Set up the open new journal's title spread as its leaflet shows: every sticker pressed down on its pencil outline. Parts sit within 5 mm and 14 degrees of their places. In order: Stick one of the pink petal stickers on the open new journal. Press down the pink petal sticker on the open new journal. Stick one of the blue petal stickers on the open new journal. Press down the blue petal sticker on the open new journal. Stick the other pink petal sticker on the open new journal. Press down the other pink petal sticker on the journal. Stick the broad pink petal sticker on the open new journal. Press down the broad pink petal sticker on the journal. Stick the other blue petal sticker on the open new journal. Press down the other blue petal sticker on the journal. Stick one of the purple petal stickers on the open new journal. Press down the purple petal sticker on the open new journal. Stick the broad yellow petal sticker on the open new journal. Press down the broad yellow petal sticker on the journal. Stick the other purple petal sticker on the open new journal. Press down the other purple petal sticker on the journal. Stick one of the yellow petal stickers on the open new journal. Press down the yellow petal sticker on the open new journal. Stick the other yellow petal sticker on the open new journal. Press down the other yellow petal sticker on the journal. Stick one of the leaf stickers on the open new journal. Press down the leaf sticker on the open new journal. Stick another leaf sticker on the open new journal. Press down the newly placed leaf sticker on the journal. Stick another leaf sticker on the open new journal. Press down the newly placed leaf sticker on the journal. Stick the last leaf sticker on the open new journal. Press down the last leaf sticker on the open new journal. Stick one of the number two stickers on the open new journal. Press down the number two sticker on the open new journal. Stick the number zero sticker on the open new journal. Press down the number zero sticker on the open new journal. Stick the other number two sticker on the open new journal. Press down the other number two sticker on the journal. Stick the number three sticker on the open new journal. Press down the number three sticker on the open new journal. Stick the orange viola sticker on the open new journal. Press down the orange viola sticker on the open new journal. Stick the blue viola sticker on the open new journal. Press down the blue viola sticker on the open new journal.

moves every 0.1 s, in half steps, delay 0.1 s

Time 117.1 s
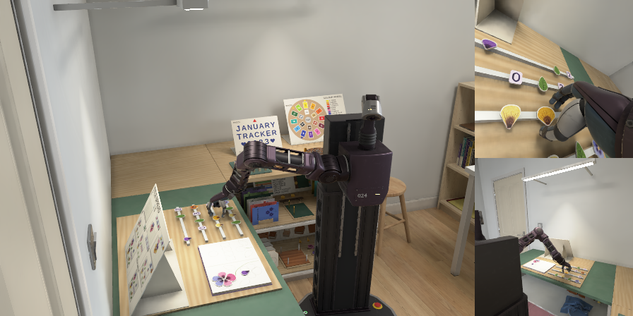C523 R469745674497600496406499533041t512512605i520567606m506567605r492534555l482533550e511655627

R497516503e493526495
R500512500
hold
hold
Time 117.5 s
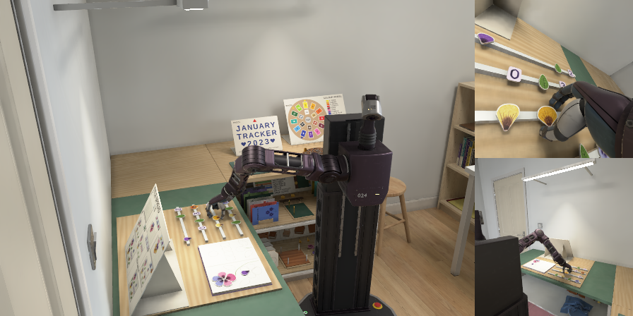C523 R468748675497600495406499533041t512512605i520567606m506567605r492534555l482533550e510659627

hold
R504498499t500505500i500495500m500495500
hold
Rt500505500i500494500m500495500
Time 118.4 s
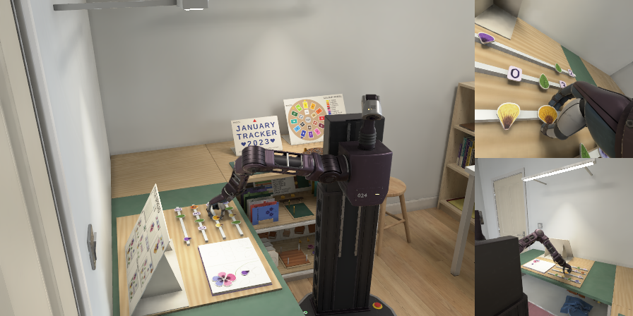C523 R468749675497600495406499533031t512517604i520561605m506562605r492534555l482533549e510660627

R502494500
R502488500
R502482500
R504480499
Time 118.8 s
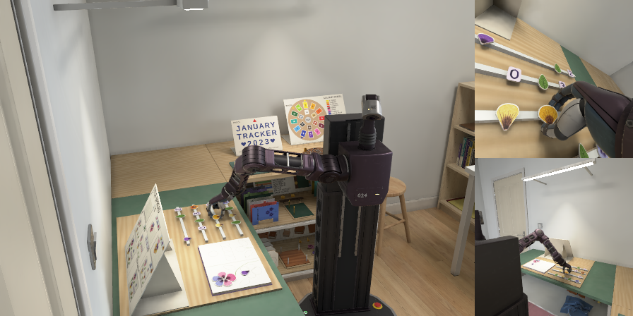C523 R468748675497600495406499533031t512517604i519561605m506562605r492534553l482533548e510659627

R502486498
hold
R502498500
hold
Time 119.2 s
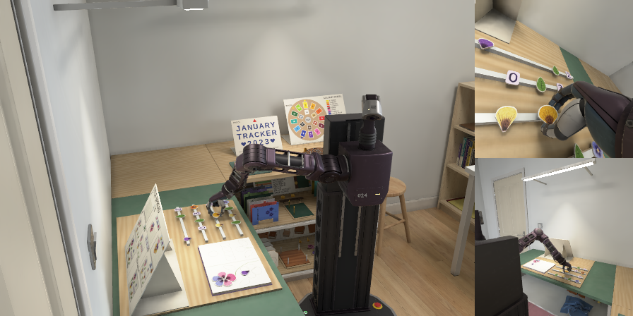C523 R468745675497600495406499533031t512517604i519561605m506562605r492534553l482533548e511657626

hold
R506490489500490502500
R513484473500478502500
R521480455500464500500
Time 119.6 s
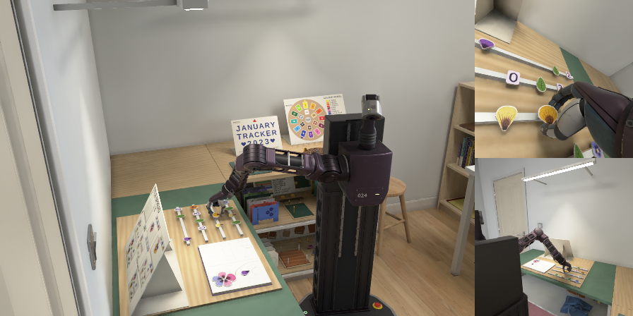C523 R469745675497600496405498531031t512517604i519561605m506562605r492534553l482533548e511657626

R526480441500450500500
R533484427500438500500
R538490418500430500500
R538494412500426498500e512482489
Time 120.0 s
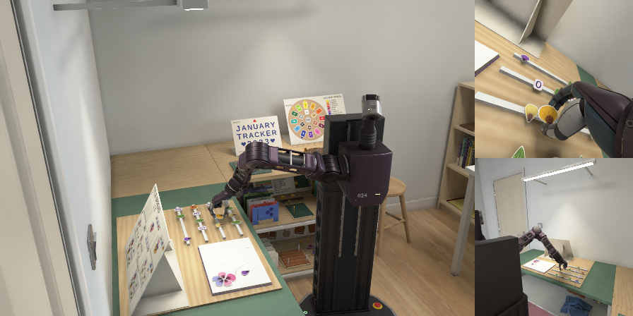C523 R473741663498600495400498499031t512517604i519561605m506562605r492534553l482533548e514654622

R538498412500424498500e510484492
R540498411500424498500e512486487
R540500411500424500500e511488485
R540500410500424500500
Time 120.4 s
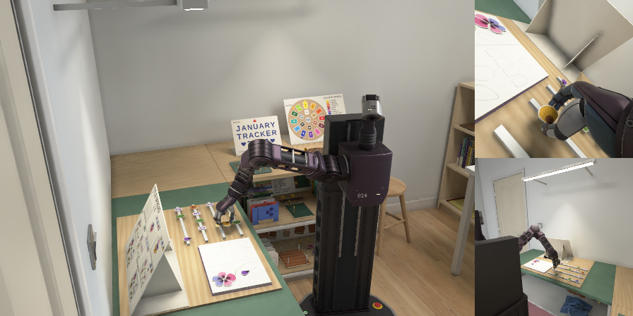C523 R481740646501600495414499450031t512517604i519561605m506562605r492534553l482533548e516650619

R540500411500424498500
R540500411500424498500
R540500411498424498500e514484489
R540500411498424498500e512478499
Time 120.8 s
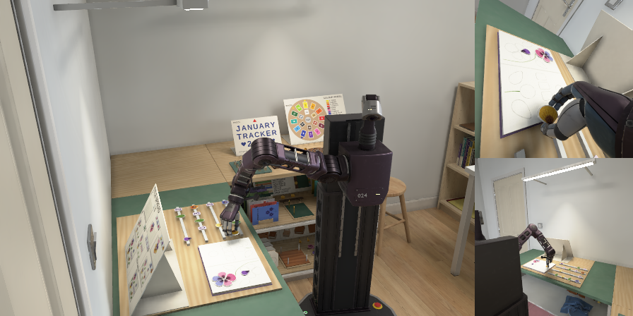C523 R488740628503600497451499413031t512517604i519561605m506562605r492534553l482533548e519648615

R540498411500424500500e513482495
R539498414500426500500e516494478
R538500412500426500500e516502470
R540502411500424498500
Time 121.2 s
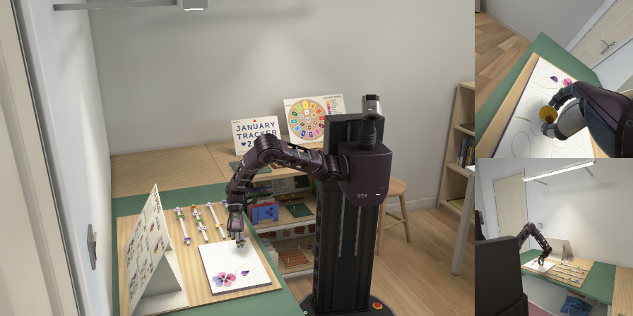C523 R496740610505600499502499400031t512517604i519561605m506562605r492534553l482533548e523644612

R540502411500424498500
R539506416500428498500e510516471
R538508420500432500500e506516478
R532512432498440500500
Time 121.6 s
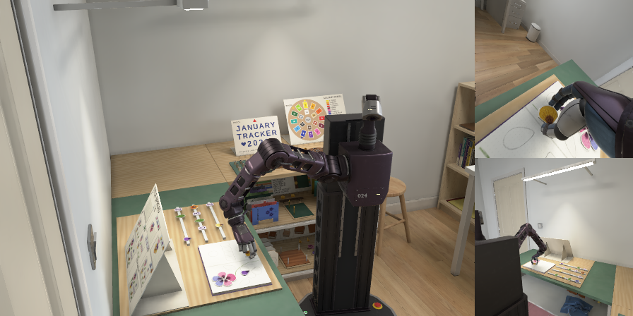C523 R503741592506600502553499415031t512517604i519561605m506562605r492534553l482533548e526646605

R525516445498452500500
R520518461500466500500
R515516474500478500500
R508512488
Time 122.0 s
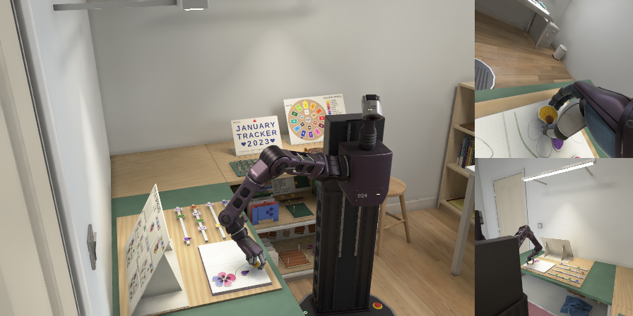C523 R508745580504600504579499439031t512517604i519561605m506562605r492534553l482533548e528651600

R503512497
R502508502
R502506502
hold
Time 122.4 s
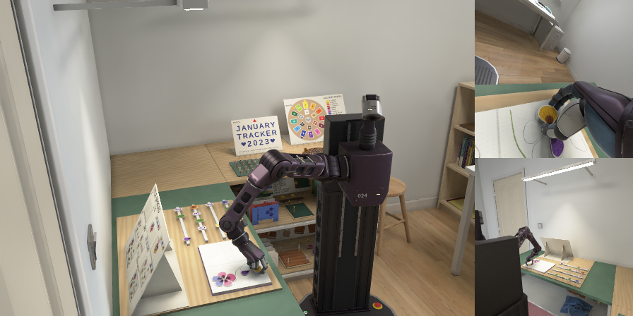C523 R509747579504600504582499443031t512517604i519561605m506562605r492534553l482533548e527653598

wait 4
Rt500501500i500499500m500499500
Rt500499500i500499500m500499500
Rt500498500i500502500m500502500
Rt500496500i500504500m500504500
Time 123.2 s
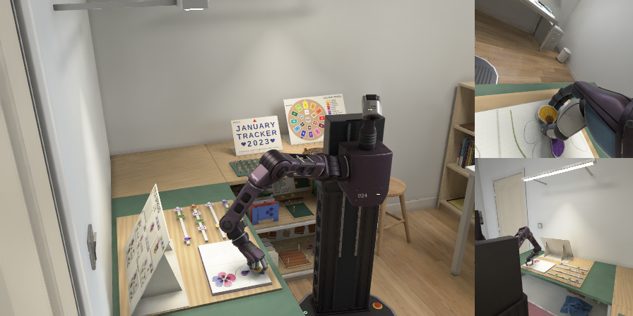C523 R509748579504600504582499443032t512517604i520561605m506562605r492534553l482533548e527653598

hold
Rm500503500
Rt500497500m500502500
Rm500502500
R500496500t500497500
R500492500
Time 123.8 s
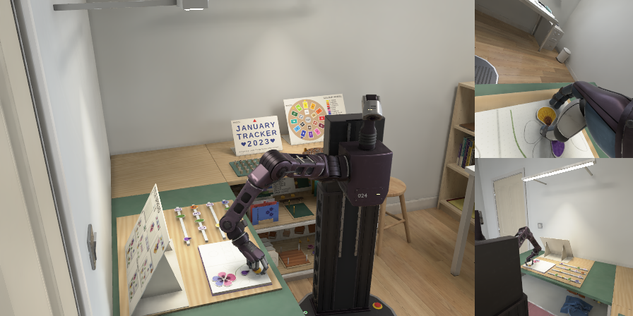C523 R509748579504600504582499443039t512514604i520565605m506566604r492534553l482533548e527653598

R495488505503500503500i500501500r500500501
R483488518506500511500l500500501
R476490524509500514500m500500501r500500502
R482494520509500512500i500501501
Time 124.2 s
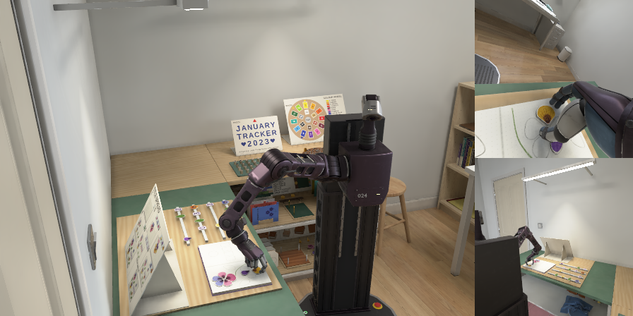C523 R507746580501600506582503443042t512512604i520566605m506567604r492534553l482533548e528652598

R490502512506498509500l501500501
R497512505i500501500r500500501
R498514502
hold
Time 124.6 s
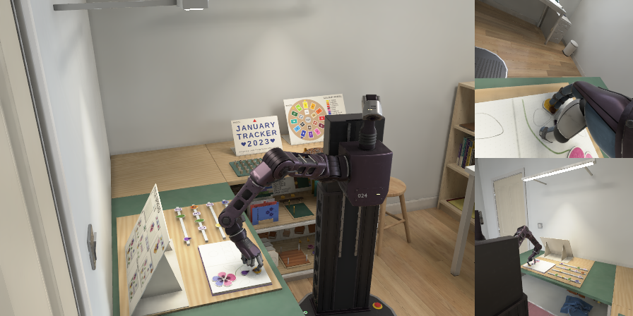C523 R504746583495599510582510444042t512511604i520566606m506566605r492534555l482533549e529651597

R498504502m500501501
R500492502m500502501
R500482502
R502472500
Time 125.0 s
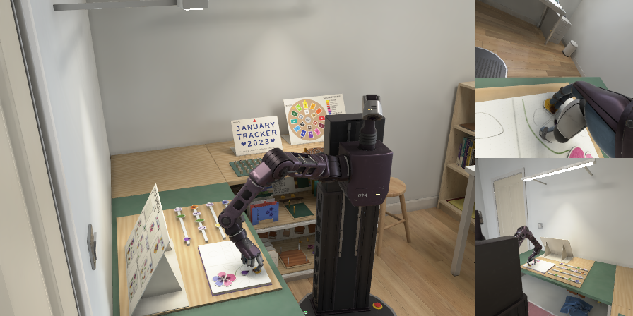C523 R504746583495599510582510444043t512511604i520567605m506567605r492534555l482533550e529651597

R504470499m500499500
R502480500
R502490502
hold
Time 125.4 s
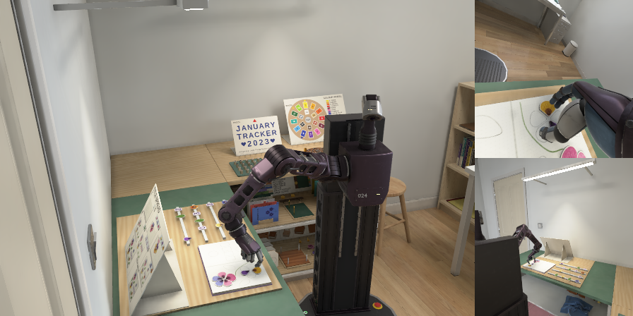C523 R504741583494599510582510443043t512511604i520567605m506567605r492534555l482533550e531648597

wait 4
R500500502
hold
hold
hold
R493492508500510500500t501503500i500499500m500498499
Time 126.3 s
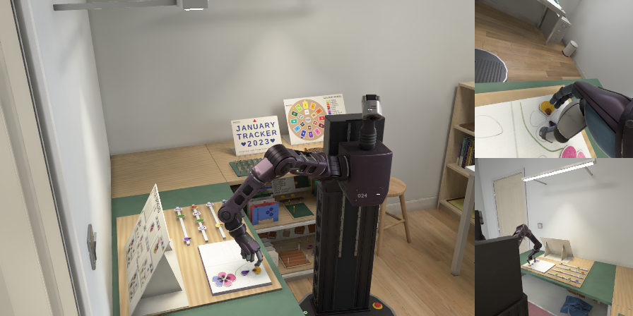C523 R504741583495599510582510444043t512511604i520567605m506567605r492534555l482533550e531648597

R481484516500522500500t501508500i500496500m500496499r500500499l500500499e486492521
R468482530500536498500t501503500i500499500m500498499r499500500l500500501
R455484538498548498500t500499500m500501500r499500500
R443488547498560498500r500500501l500500501
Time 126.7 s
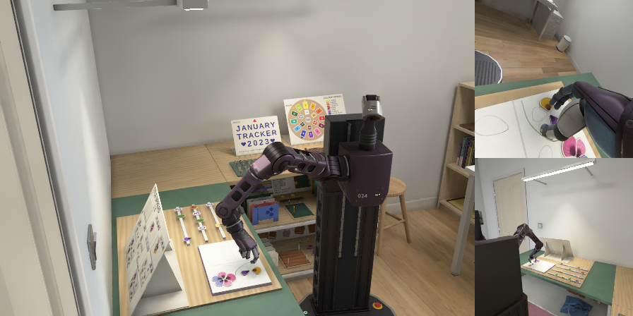C523 R500739586497599511573510433035t513516604i520565605m506564605r492534555l482533549e529647600

R436494553498568498500
R432498556496572499500
R432500556496572501500
R432502556496572501500
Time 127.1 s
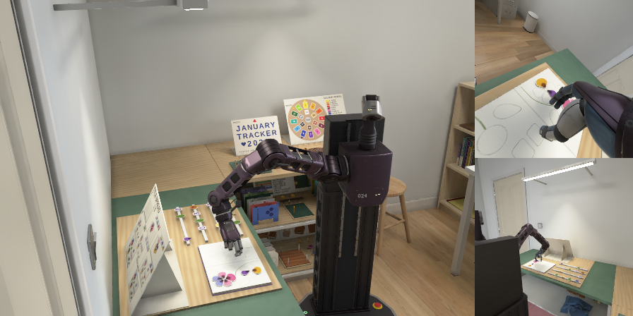C523 R488737596503600509536507407040t513513604i520566605m506566605r492534556l482533550e523647608

R433504558496572501500e473512537
R434504555496572501500e477512534
R434504555496572501500e480512529
R432504556497572503500
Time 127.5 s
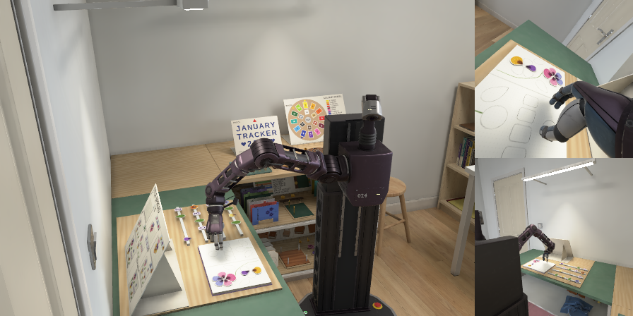C523 R474738608507600503486504401040t513513604i520566605m506566605r492534556l482533550e518649615

R432504556497572505500
R432506556499572504500
R434506555499572504500
R436510553499572504500
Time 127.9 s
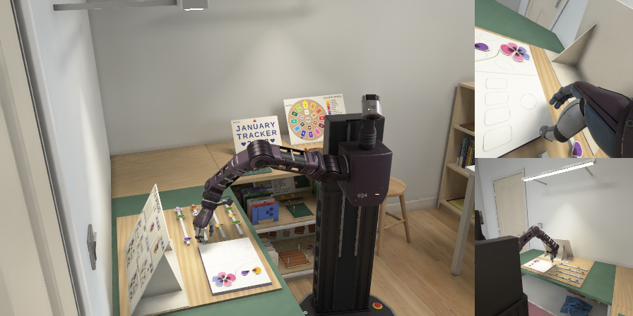C523 R460739619506600498439502420040t513513604i520566605m506566605r492534556l482533550e515652619

R439512550499568504500
R448518542499558504500
R459520536499546504500e487522517
R473518524501532504500
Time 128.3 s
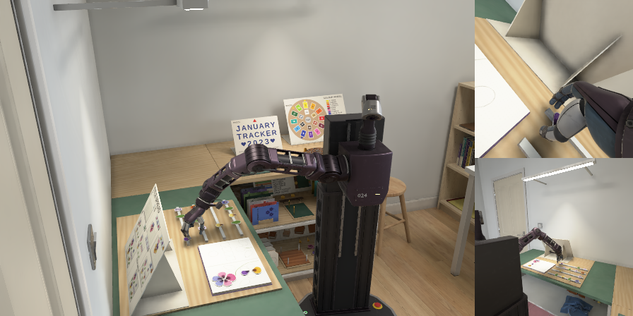C523 R447742630502600495410500456040t513513604i520566605m506566605r492534556l482533550e513657621

R485510514500520502500
R493506506500510502500
R496504501500506502500
hold
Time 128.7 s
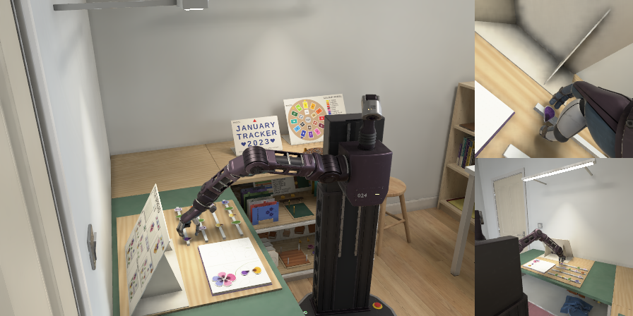C523 R443745633500600494404499472040t513513604i520566605m506566605r492534556l482533550e511659623

hold
hold
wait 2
R496504501
R490510500500498500500
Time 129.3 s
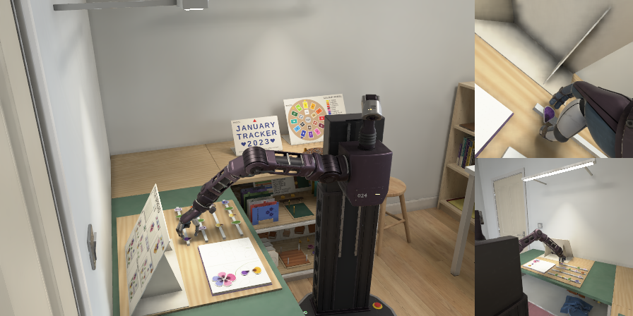C523 R442745633500600494404498473040t513513604i520566605m506566605r492534556l482533550e511659623

R492516502
R498516500
R502510500
hold
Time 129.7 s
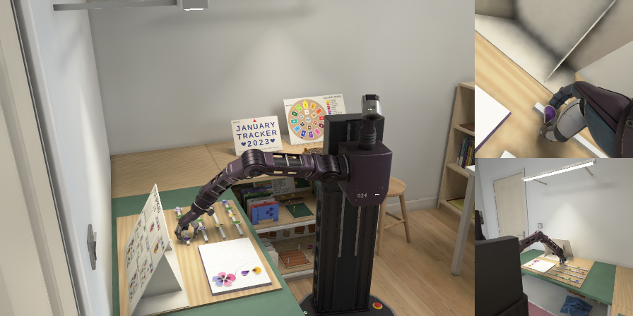C523 R441749634500600494404498473040t513513604i520566605m506566605r492534556l482533550e510662625

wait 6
R502498498t500505500i500495500m500496500
hold
Rm500496500
Rt500501500i500499500
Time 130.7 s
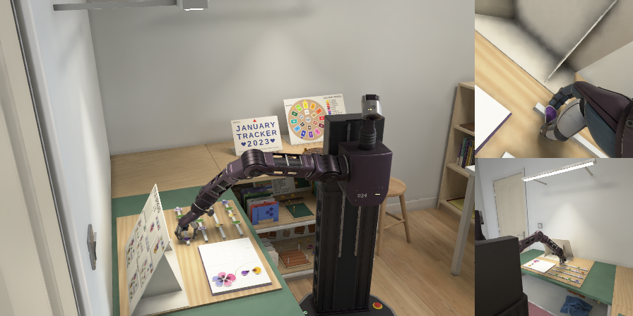C523 R441749633500600494404498473034t513516604i520562605m506563605r492534556l482533550e510663625

R504498499t500502500r500500499l500500499
Rr500500498l500500498
Ri500499500
Ri500498500r500500498
R502494500t500502500r500501498l500500499
R502488500m500499500
